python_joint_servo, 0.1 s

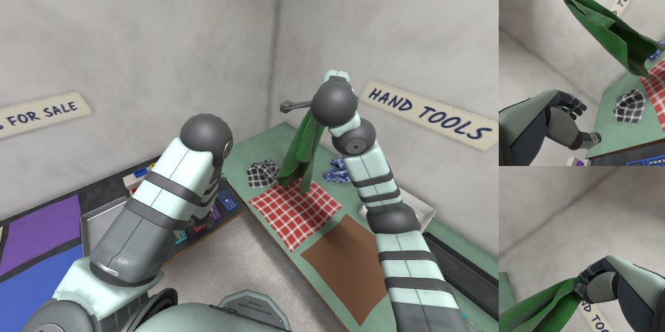R joints 74 10 141 103 4 101 -133, 606 -69 1309, 63 -10 -77, 76 -13 64, 0, tips 12 40 102, 16 51 106, 2 48 104, -11 43 102. L joints 117 -13 -6 139 55 99 63, 463 213 1003, 56 -13 -82, -79 19 -58, 43, tips 12 -11 105, 18 -67 105, 3 -67 105, -11 -68 102. Torso joints 794. Base. Head 14 48. Camera 132 19 1526, 65 16 -74, 24 -97 0
right.servo_j([1.299, 0.170, 2.455, 1.793, 0.077, 1.759, -2.330])
right.gripper.move(0.000)
right.move_thumb(0.012, 0.040, 0.102)
right.move_index(0.016, 0.051, 0.106)
right.move_middle(0.002, 0.048, 0.104)
right.move_ring(-0.011, 0.043, 0.102)
left.servo_j([2.041, -0.223, -0.100, 2.418, 0.957, 1.729, 1.101])
left.gripper.move(0.043)
left.move_thumb(0.012, -0.011, 0.105)
left.move_index(0.018, -0.067, 0.105)
left.move_middle(0.003, -0.067, 0.105)
left.move_ring(-0.011, -0.068, 0.102)
torso.move(0.794)
base.move(0.000, 0.000, 0.000)
head.move(0.245, 0.837)

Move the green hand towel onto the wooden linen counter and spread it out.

right.servo_j([1.341, 0.157, 2.481, 1.786, 0.089, 1.758, -2.356])
right.move_thumb(0.016, 0.060, 0.090)
right.move_index(0.016, 0.031, 0.098)
right.move_middle(0.004, 0.040, 0.101)
left.gripper.move(0.044)
left.move_middle(0.004, -0.067, 0.105)
